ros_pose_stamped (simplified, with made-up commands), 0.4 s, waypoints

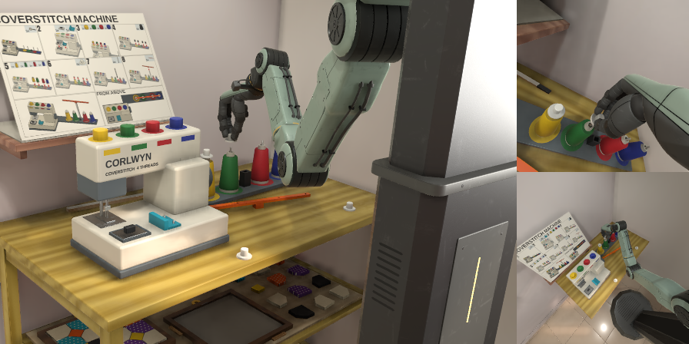R 733 -203 190, 10 -1 -99, 99 -4 10, 8, tips 19 40 148, 31 66 150, 8 68 150, -13 51 68. Base. Camera -598 759 615, 74 -60 -31, -61 -79 6
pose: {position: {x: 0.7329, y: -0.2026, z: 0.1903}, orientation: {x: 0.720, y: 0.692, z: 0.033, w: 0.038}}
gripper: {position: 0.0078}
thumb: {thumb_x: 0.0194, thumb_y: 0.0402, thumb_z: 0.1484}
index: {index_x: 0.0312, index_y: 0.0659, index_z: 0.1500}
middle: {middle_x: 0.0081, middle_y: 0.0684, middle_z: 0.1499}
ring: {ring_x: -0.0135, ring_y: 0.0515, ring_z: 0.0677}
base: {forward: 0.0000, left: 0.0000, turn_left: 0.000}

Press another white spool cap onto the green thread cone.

pose: {position: {x: 0.7339, y: -0.2018, z: 0.1770}, orientation: {x: 0.717, y: 0.695, z: 0.035, w: 0.036}}
gripper: {position: 0.0000}
thumb: {thumb_x: 0.0202, thumb_y: 0.0490, thumb_z: 0.1461}
index: {index_x: 0.0300, index_y: 0.0605, index_z: 0.1478}
middle: {middle_x: 0.0078, middle_y: 0.0638, middle_z: 0.1477}
ring: {ring_x: -0.0134, ring_y: 0.0507, ring_z: 0.0682}
base: {forward: -0.0002, left: 0.0000, turn_left: 0.000}
